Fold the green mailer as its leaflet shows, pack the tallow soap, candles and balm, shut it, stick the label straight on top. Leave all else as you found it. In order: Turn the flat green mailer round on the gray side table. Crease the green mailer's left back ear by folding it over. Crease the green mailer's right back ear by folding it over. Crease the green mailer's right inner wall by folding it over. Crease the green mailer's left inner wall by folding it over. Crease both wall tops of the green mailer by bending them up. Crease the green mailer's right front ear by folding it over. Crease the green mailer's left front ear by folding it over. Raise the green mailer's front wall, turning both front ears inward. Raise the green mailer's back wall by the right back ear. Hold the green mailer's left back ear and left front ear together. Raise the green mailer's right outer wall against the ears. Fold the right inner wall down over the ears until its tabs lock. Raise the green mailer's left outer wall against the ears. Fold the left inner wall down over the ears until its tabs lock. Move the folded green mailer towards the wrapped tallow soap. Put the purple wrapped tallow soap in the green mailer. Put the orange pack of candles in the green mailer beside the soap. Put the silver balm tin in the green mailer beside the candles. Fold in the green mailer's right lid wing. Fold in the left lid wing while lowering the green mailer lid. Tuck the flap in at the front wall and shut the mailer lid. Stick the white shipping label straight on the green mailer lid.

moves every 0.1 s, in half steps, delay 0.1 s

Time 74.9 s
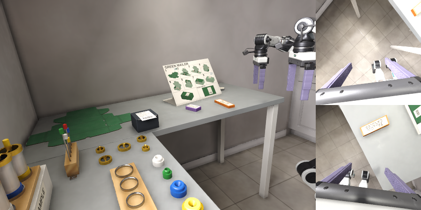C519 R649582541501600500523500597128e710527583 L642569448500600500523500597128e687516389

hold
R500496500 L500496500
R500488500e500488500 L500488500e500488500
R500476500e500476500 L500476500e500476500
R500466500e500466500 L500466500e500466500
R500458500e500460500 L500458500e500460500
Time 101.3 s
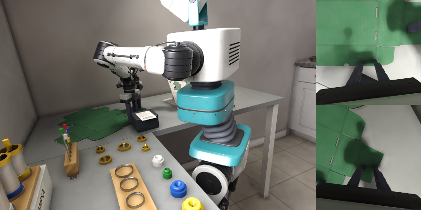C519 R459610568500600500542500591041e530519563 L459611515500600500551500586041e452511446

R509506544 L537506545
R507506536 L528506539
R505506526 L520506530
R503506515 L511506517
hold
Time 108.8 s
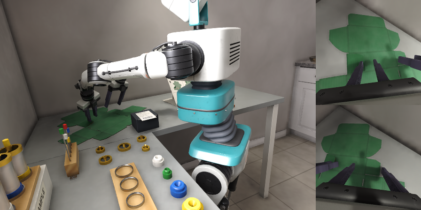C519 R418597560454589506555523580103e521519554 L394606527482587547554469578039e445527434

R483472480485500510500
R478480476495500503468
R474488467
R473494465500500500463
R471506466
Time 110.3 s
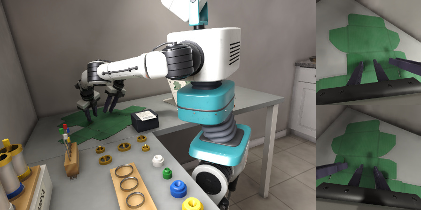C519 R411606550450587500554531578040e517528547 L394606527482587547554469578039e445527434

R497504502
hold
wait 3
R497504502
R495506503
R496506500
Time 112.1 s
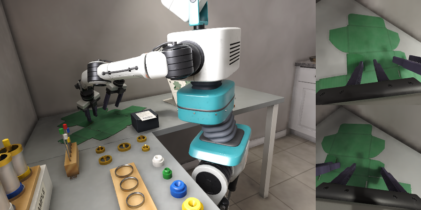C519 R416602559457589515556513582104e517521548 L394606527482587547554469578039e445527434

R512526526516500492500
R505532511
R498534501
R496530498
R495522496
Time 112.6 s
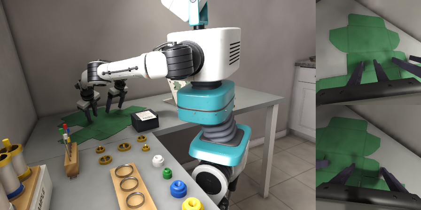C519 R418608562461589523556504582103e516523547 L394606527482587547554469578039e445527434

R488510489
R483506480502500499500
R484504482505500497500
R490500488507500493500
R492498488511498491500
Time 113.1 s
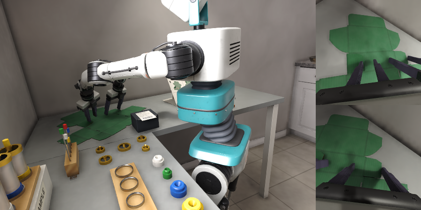C519 R417609561463589527557499582104e513525542 L394606526481587546554470578039e445527434

R492494488510498493500
R491482487493498504500
R489468486475500516500
R487458484466500522500e539462563
R485456481465498523500e541470559
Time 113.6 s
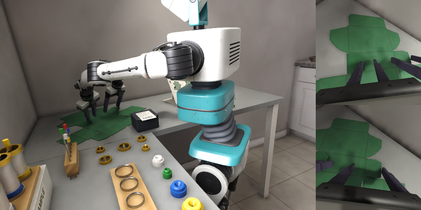C519 R416602559458589520557509582104e515520546 L393606526481587546554470579039e445527434

R485456476466498525500e541486557
R481458474468498523500
R478468469475498516500
R474480464485498510467
R470490457
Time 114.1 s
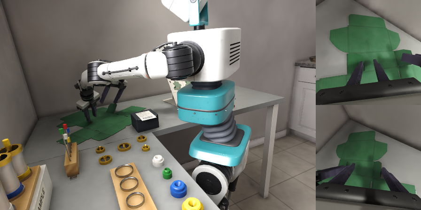C519 R413591555445584501553534577104e522518555 L393606526481587546554470579039e445527434

R468502454494498502463
R470518457494498502500
R476526466497500502462
R483536478
R487544487
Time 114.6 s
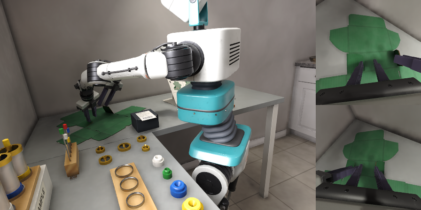C519 R406593545443582499552537577040e517520549 L393606526481587546554470579039e445527434

R502558506
R509558518
R509544518
R504530509
R499518506
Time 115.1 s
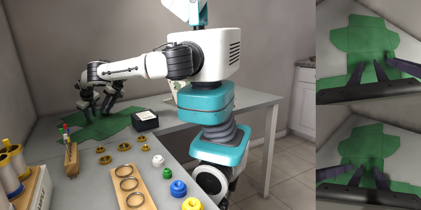C519 R407605546443582499552537577040e517527548 L393606526481587546554470579039e445527434

R499514503499500498500
hold
hold
R499500506 L502506499500500500500
R499492506502500499506 L495492492500500500506e492482488
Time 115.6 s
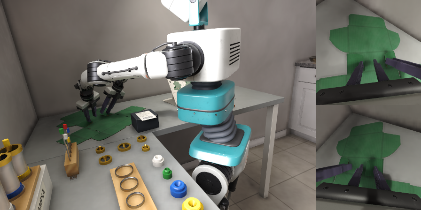C519 R407606546443582498552538577040e517528548 L393606526480586546554470578039e445527434

R500480507508502495500 L479480475
R503470505514502489504 L467470457497502499504
R521454522517500486500 L465456442489502502500
R546446542520500483540 L470444431481502508540
R570450545515498479540 L486448423474502507540
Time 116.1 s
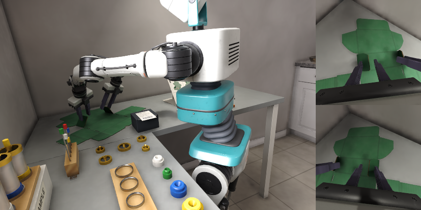C519 R412596552452587510556522580044e517518549 L386596513479589540556478580043e441518426

R582462531510498475540 L498460413471502500540
R592476521504498469540 L509476404471502492540
R599488517497498466524e528466525 L516490399471502488537
R599506524491496468500e530486528 L510506401474502486500
R594522535486498471500e531504530 L499520403479502483500
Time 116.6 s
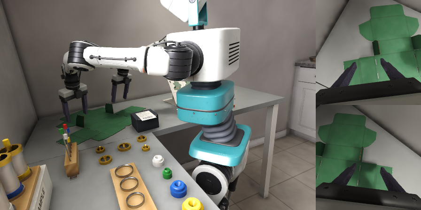C519 R437590559477597511557505582093e526508557 L388590488485598516557495582093e439509416

R588534533483498473500 L497534407485502481500
R582542528484498475500 L500542412485500481500
R571558521487500480500 L504558426487500484500
R553568516490500485500 L506568446490500488500
R530548507 L502546470495500492500
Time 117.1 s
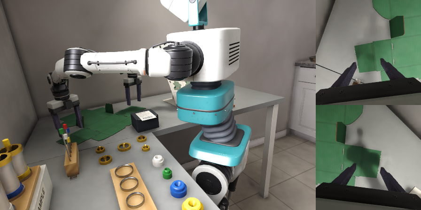C519 R456602566495600498557504582093e531513563 L388602467500600505557496582093e438514411

L502516492
R502500499
R500500500
hold
hold
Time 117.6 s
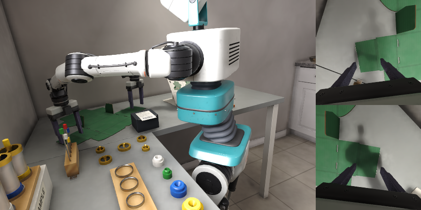C519 R458606567497600497557504582093e532516564 L388606465502600503557496582093e438518411

R502498499
hold
hold
hold
R487516501 L491516508
R476530504 L485530514
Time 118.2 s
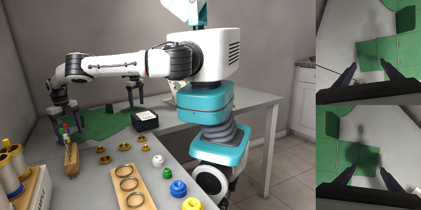C519 R459605567498600497557504582093e532516564 L388606465502600503557496582093e438518411

R481530503 L490530511
R492518498 L496518505
R492508488 L504508507
R487504480502500499500 L508504512
R486500483505500497500 L507510510
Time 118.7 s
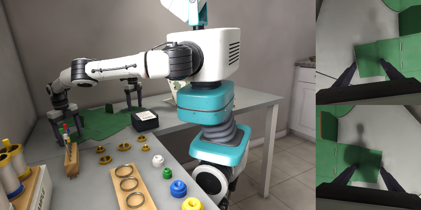C519 R455611567498600497557503582094e527520560 L386611467502600503557496582093e439523417

R491496489510500493500 L504514507
R492492488515500490500
R491488487514500489500
R490476485497498502500
R485460481478498517500 L504514507
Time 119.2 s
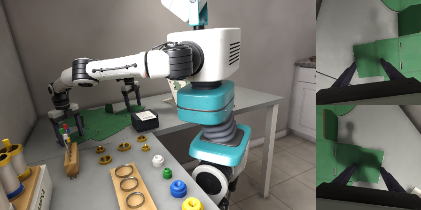C519 R454609565506599509557489581094e521519554 L387611468501600502557497582093e439523418

R483450478468500523500
R480450473465500523500
R477452468468498521500
R472458464474498519500
R467468457482500512500
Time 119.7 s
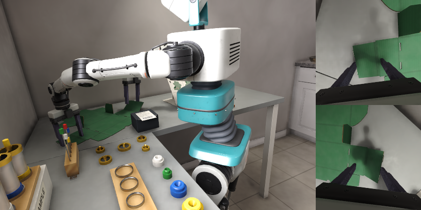C519 R452596562491599486556517581095e531515563 L387611468501600502557497582093e439523418

R464480452490500507482e485490488
R460490445
R459502443495498503480
R461518447
R465528453497500502485
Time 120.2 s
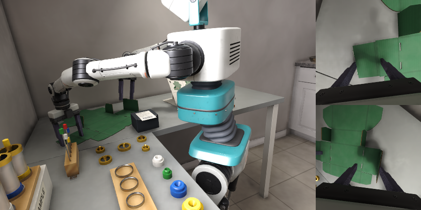C519 R444589550486597480555525580075e527513559 L387611468501600502557497582093e439523418

R473542465
R478548474
R491558489 L504514507
R498560501
R502550506
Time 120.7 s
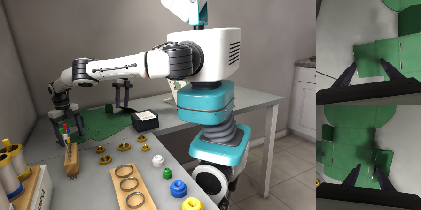C519 R438601541485597479555526580059e521521554 L387611468501600502557497582093e439523418

R502540506
R500530507
R501526509
hold
hold
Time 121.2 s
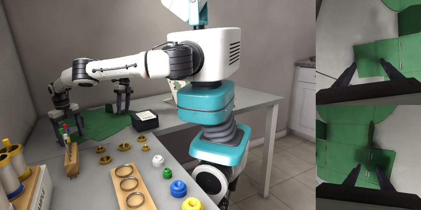C519 R438607541485596478555527579059e521524553 L387611468501600502557497582093e439523418

L507508510
L508502512502500499500
R502516506 L508498512495500503500
L504496509488502508500
L504492509485502510500
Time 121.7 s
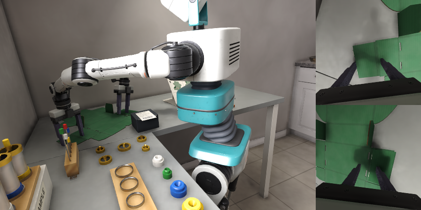C519 R438608542485597479555526580059e520524553 L387611468500600501556500583093e439522418

L507488510485502510500
Re504506502 L508474512502500499500e499476498
L511460517522500483500
L510452520532502477500
L514452525532502477500
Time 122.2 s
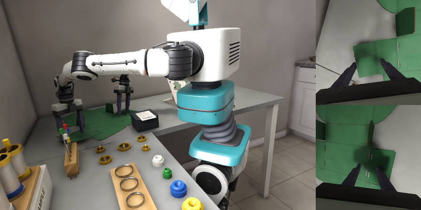C519 R438608543485597480555525580059e520524553 L388604470498600498556502583094e439517419

L520452530529500479500
L523456535524500482500
L526466540517502489500
L532478546508502495483
L538490554
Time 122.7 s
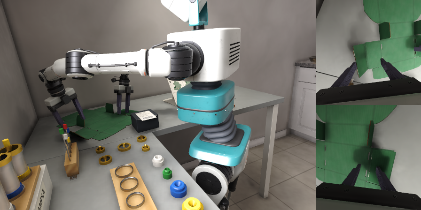C519 R438608543485597480555525580059e520524553 L392592475513597520555476580093e438515412

L540500558502500496481
R501514497497500499500 L539516556
L534528549502500496486
L527544538
L518552529
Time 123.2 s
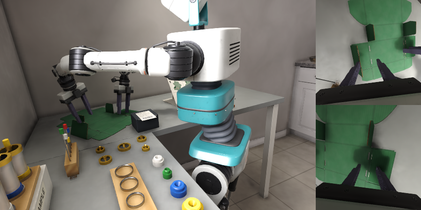C519 R438608543485597480555525580059e520524553 L401591489514597521555475580060e439514418

L506560513
L498560501
L495552496
L495538496
L496522498
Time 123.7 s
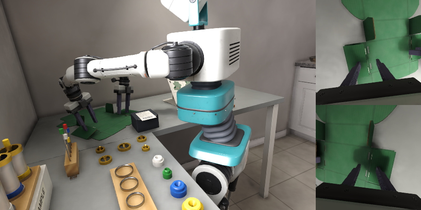C519 R438608543486597480555525580059e520524553 L403605492515597521555474579060e440522421

L495514496
hold
hold
hold
R503488505497500499531 L496484498498500501530
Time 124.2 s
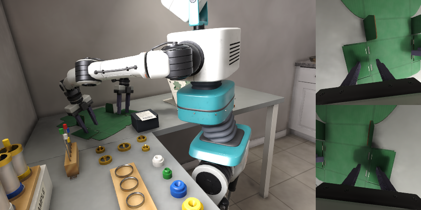C519 R438608543485597480555525580059e520524553 L404607492515596522555473579059e440523421

R506462513497498499540 L495464496498500501540
R510444522502500499540 L491448489495498503540
R517448522508500495540 L486450483490500507540
R521482529518500488535 L480482473483500514540
R521520532526500481500 L478522469476500518540
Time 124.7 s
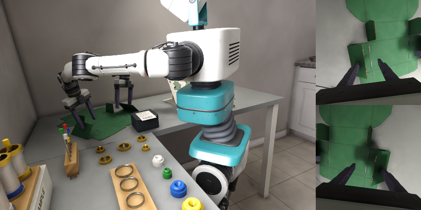C519 R440598546488598482555522581099e522518555 L402598490512598518555478581083e439517420

R510550515521500484500 L490552485478500514526
R497564495512500492500 L502564503487500509500
R493554490505500497500 L507552510
R492532491 L507532510498500501500
R491514489503500501500 L508516512498500501500
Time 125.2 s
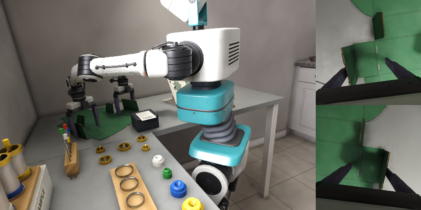C519 R442609549498600497557504582128e516522547 L400609487502600503556497582128e441521427

R489506483 L511504517
R490500485505500497500 L509500513495500503500
R492496491509500492500 L505494508490500507500
R493492490512498490500 L505492508487500509500
R492488488512498492500 L507486510487500509500
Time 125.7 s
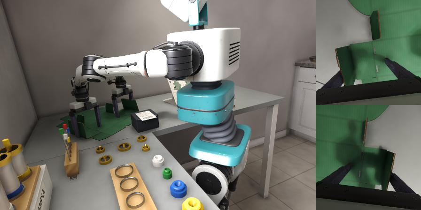C519 R441610548502600503557497582128e512524541 L401610489498600497556503583128e443521431

R491474487499500503500 L510472512502500499500
R489456483483500514500 L514458517518502488500
R486446478476500518500 L516448521527502483500
R486446475475498516500 L517448522527500483500
R484450472473498517500e528472539 L516450525524500482500
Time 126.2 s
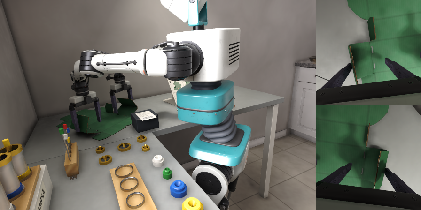C519 R439601546499600499557502582128e514519544 L402601491501600502556498583128e442517428

R484456475475500516500 L516456525522502483500e495484477
R488474482483500511500 L514472517517502489500e494488483
R493490490
L502500503
hold
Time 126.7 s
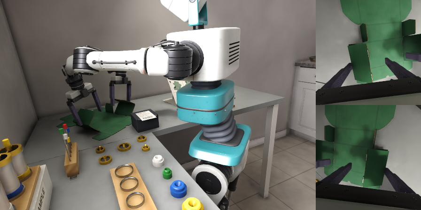C519 R437593542489598483555520581128e519514551 L405592494511598517555480581128e440514422

R502502503 L498502497
R522512531 L479512471
R544522553500500500500 L466522441500500500500
R561520520503500498500 L501520435495500503500
R570514472508500495500 L550516444492500505500
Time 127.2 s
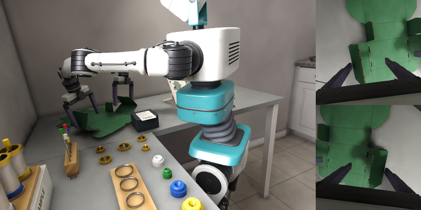C519 R441595548488598483555520581128e523515556 L401595488511598517555480581128e439515418

R576510448512500492500 L572512446490500507500
R578514447511500491475 L577514446488500508475
R562532445511500491500 L573532462487500509500e503474475
R541550445512500490500 L565548482485500507500
R519540464509500492500 L542538494491500504500
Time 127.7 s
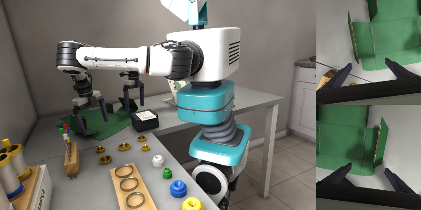C519 R460600536494600493556509582128e532508563 L418601474503600508556492582128e438508402

R506516487 L516516499
L503502501
hold
hold
hold
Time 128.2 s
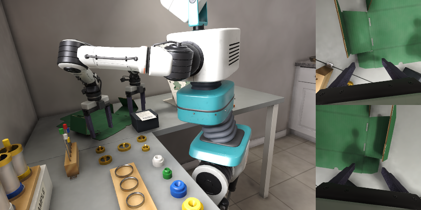C519 R463606532498600497557503582103e529509561 L424605474502600504556496583103e438508404

hold
R498514497 L502516503498500501500
R496530493 L506530506
R497530495 L505530504
R498518497 L501518502
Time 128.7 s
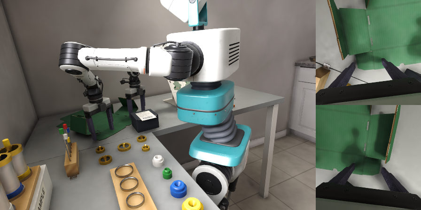C519 R462610531498600497557504582103e528511560 L424610475501600503556497583103e438510406

R493508490 L504510507
R487504480 L508504512
R488500482502498496500e479494478 L508508512
R491496487507498493500 L504514507
R491494487512498492500
